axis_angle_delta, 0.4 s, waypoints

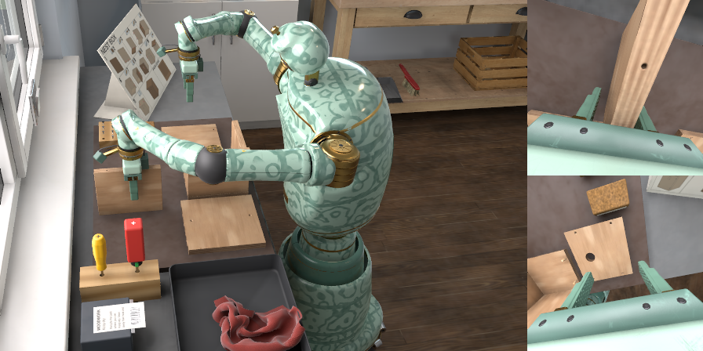R 422 -341 190, 2 2 -100, 0 -100 -2, 80. L 612 32 95, 0 -1 -100, 2 -100 1, 50. Base. Camera 585 1482 1215, -19 -78 -59, -98 19 6

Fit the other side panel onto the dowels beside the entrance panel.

right position: 0.0 0.0 0.0
left position: -0.1 0.0 -0.3; rotation: 0.14 0.90 -0.41 0.1; gripper: 0.1
base: 0.0 0.0 0.0
